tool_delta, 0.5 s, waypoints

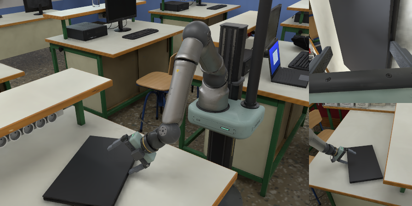R -128 661 858, -76 62 17, 61 78 -14, 110. Camera 731, -1 45 89, 100 1 0

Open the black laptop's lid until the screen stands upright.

R500493499501501500500
